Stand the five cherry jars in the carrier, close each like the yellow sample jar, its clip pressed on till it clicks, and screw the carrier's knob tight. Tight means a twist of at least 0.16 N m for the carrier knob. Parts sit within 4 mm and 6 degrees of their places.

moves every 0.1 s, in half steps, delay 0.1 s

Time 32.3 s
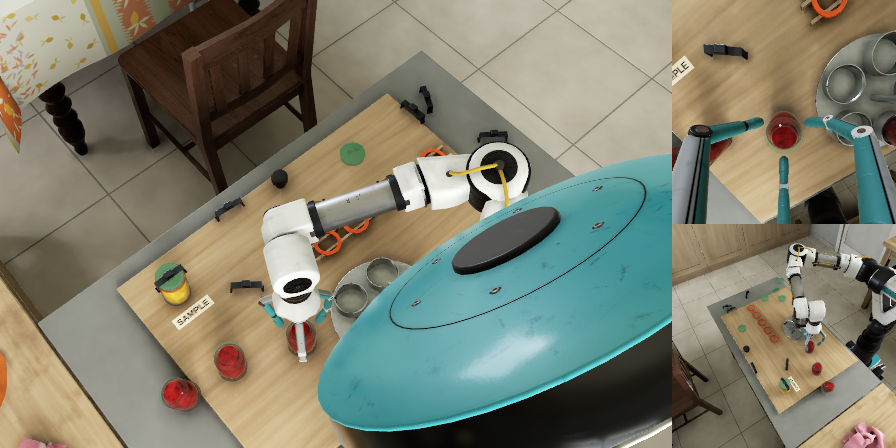C561 R485846380500600500592500460071t500458700i536521700m463521700e567759411

R501500497
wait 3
Rt500503500i498498500m503499500
Rt500505500i496497500m505498500
Rt500505500i496497500m505497500
Rt500505500i495498500m505497500
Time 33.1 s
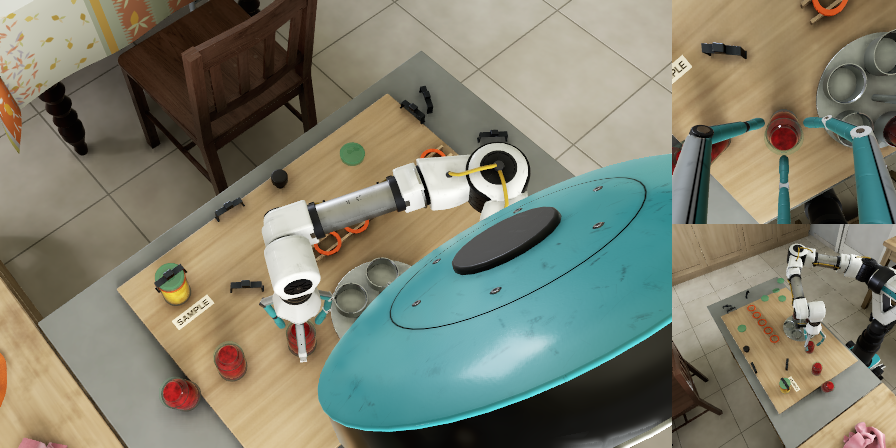C561 R485846380500600500592500460066t500461700i534520700m466520700e567759411

Rt500505500i495498500m505497500
Rt500505500i495498500m505497500
Rt500500499i500499500m505497500
Rt500505498i494496498m507496498
Rt500517496i480488494m519489494
Rt500527493i468482489m531482488
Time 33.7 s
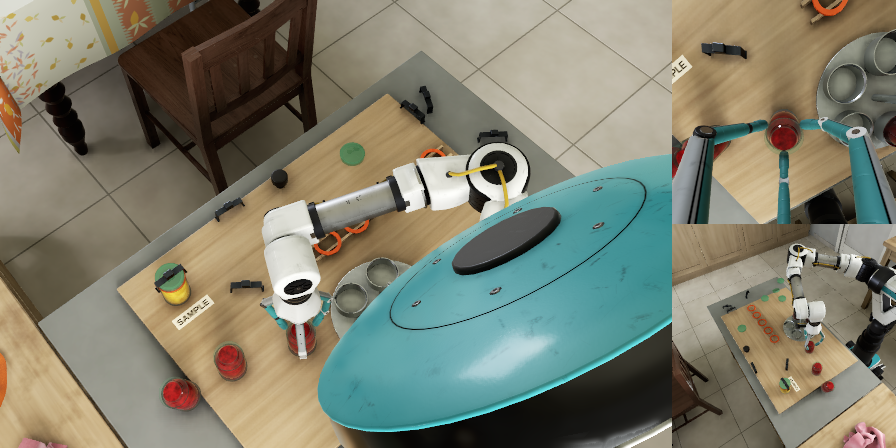C561 R485846380500600500592500460054t500466699i529517699m472516700e567759411

R501494497t500529492i464480487m535480486
R501484497i464479487
R504470502500504500500
R522452519500510500500e541478497
R546440539500520500500
